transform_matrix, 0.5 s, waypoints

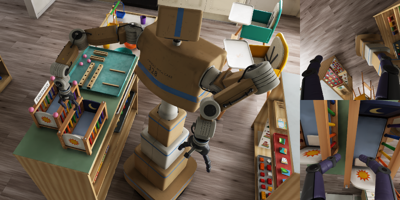R 434 -420 213, 2 0 -100, -51 86 -1, 41, tips 0 -29 146, 0 29 146. L 325 374 455, 0 0 -100, 0 -100 0, 126, tips 0 75 146, 0 -74 147. Base. Camera 861 561 1439, -50 -42 -76, -67 74 4
right matrix: -0.861 -0.509 0.016 0.434 -0.509 0.861 -0.005 -0.420 -0.011 -0.012 -1.000 0.213; gripper: 0.041; thumb: 0.000 -0.029 0.146; index: 0.000 0.029 0.146
left matrix: 1.000 0.000 -0.002 0.325 0.000 -1.000 0.000 0.374 -0.002 0.000 -1.000 0.455; gripper: 0.126; thumb: 0.000 0.075 0.146; index: 0.000 -0.074 0.147
base: 0.000 0.000 0.000

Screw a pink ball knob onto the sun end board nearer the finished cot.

right matrix: -0.501 -0.865 0.001 0.308 -0.865 0.501 0.003 -0.486 -0.003 0.001 -1.000 0.219; gripper: 0.042; thumb: 0.000 -0.030 0.146
left matrix: 1.000 0.001 -0.003 0.324 0.001 -1.000 0.000 0.373 -0.003 0.000 -1.000 0.455
